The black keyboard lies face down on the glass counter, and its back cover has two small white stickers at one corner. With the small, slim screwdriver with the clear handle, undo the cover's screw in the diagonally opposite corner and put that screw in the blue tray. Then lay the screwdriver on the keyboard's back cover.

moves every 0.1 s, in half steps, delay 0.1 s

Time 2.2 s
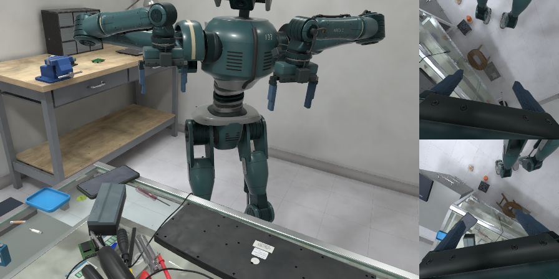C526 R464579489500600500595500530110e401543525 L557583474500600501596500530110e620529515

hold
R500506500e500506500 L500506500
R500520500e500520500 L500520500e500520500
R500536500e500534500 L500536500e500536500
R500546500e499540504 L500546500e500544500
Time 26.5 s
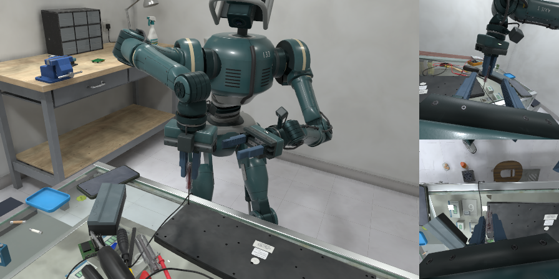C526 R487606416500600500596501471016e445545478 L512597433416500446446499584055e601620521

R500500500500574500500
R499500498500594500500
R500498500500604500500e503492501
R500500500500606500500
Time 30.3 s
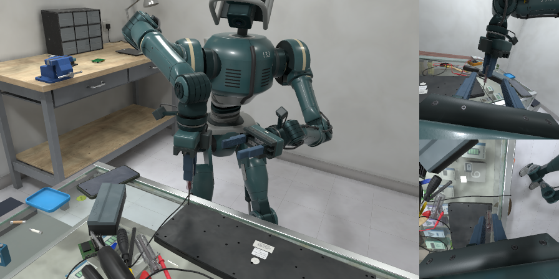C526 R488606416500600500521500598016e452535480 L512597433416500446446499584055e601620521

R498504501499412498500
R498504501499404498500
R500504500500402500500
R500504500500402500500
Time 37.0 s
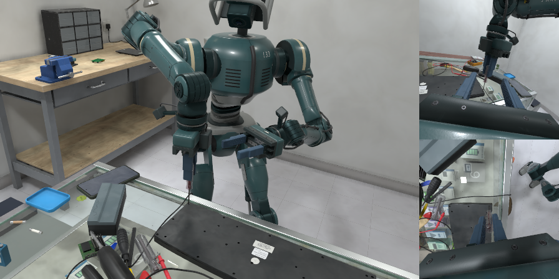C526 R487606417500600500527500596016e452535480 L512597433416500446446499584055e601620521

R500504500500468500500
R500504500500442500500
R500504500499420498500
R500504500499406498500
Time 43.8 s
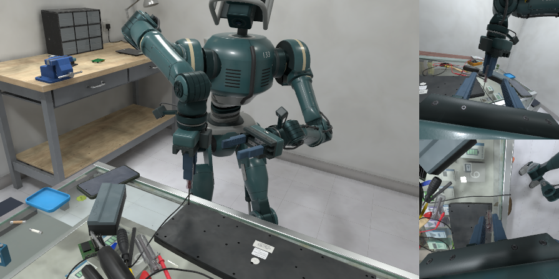C526 R487606417500600500527500596016e452535480 L512597433416500446446499584055e601620521

hold
R500504500500488500500
R500504500500468500500
R500504500500444500500
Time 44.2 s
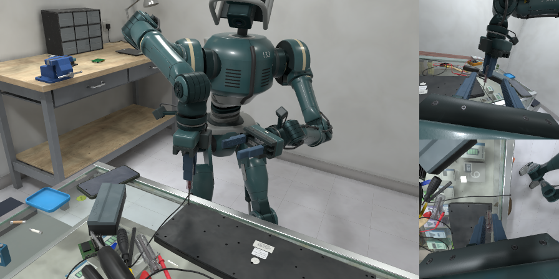C526 R487606417500600500524500597016e452535480 L512597433416500446446499584055e601620521

R500504500500420500500
R500504500499406498500
R500506500501402497500
R500504500501402497500
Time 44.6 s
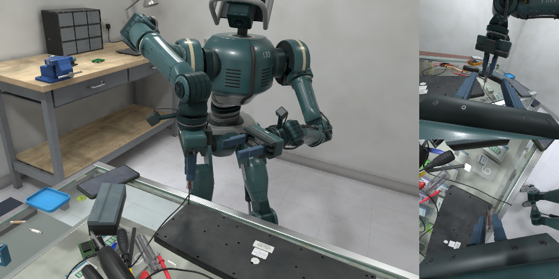C526 R488606417500600500472500596016e450537480 L512597433416500446446499584055e601620521

R500504500499402498500
R498504501499400498500
R498504501499400498500
R500506500500402500500
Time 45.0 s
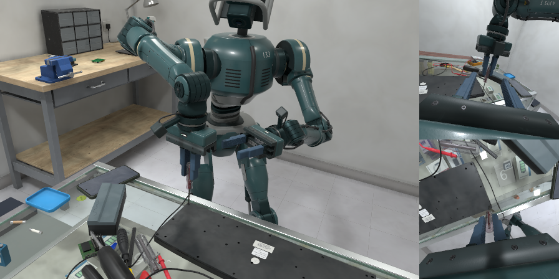C526 R487606417500600500416500554016e449539479 L512597433416500446446499584055e601620521

R500504500500402500500
R500504500500402500500
R498504501500402500500
R497506499499402498500
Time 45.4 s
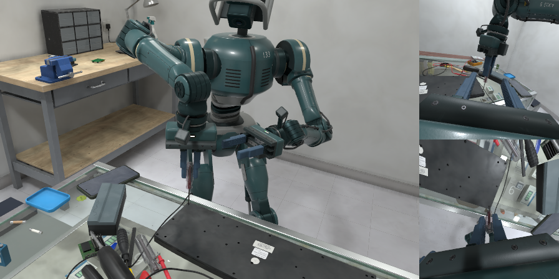C526 R488606417500600500401500486016e447541479 L512597433416500446446499584055e601620521

R497506499501402497500
R499504498500402500500
R500504500500400500500
R500506500500400500500
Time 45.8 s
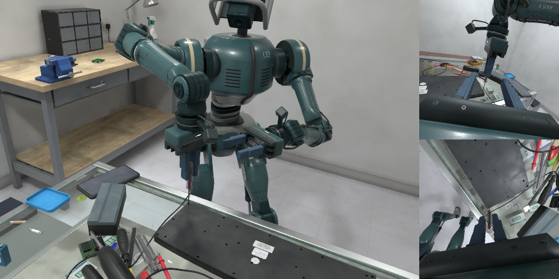C526 R487606417500600500434500425016e447542478 L512597433416500446446499584055e601620521

R500506500500400500500
R500504500500400500500
R499504498499402498500
R499506498499402498500
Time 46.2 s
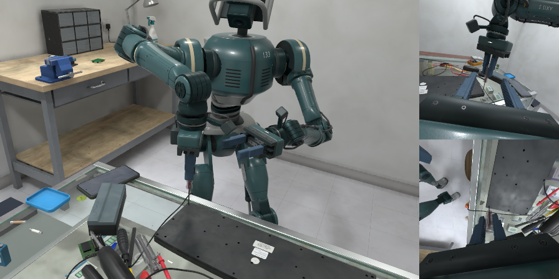C526 R488606417499600500500500400016e446544478 L512597433416500446446499584055e601620521

R499504498499402498500
R500504500500402500500
R500506500500402500500
R500504500499408498500
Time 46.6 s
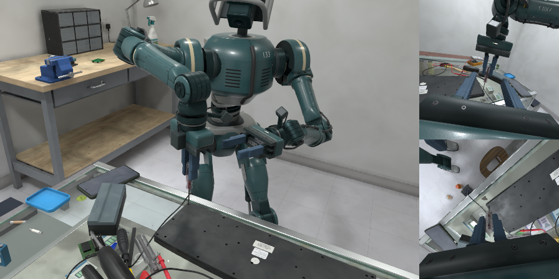C526 R488606417500600500565500424016e445545478 L512597433416500446446499584055e601620521

R500504500499424498500
R500504500500446500500
R500504500500472500500
hold
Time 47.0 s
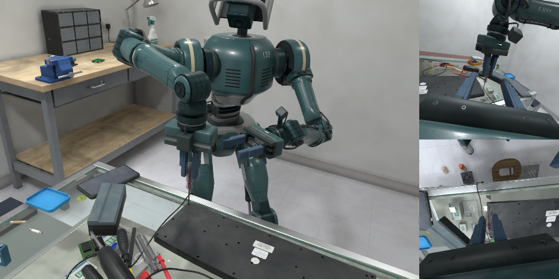C526 R487606417500600500595500469016e445546478 L512597433416500446446499584055e601620521

hold
R500496500
R500494500500504500500
R500496500500522500500
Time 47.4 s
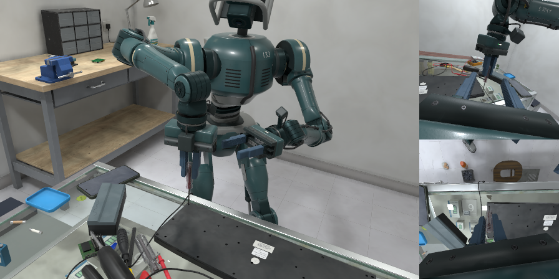C526 R487606417500600500596500473016e445546478 L512597433416500446446499584055e601620521

R500498500500544500500
R499498498500572500500
R499500498500594500500
R500500500501604502500e504494501
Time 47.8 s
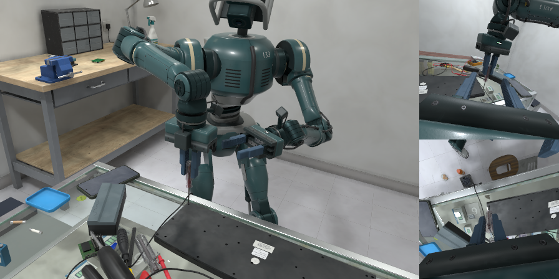C526 R487605417500600500583500445016e445544478 L512597433416500446446499584055e601620521

R500500500500608500500
R500502500500608500500
R500500500500608500500
R500500500501606502500
